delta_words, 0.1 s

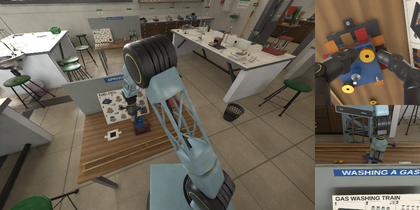R -194 749 549, 0 100 0, 2 0 100, 28, tips 0 -28 176, 30 105 171, 0 24 178, -30 105 172. Camera 1643, 0 73 69, 100 0 0

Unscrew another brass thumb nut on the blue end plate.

R right 1 cw 26 open 2t500499500i500513491m500502500r500513491
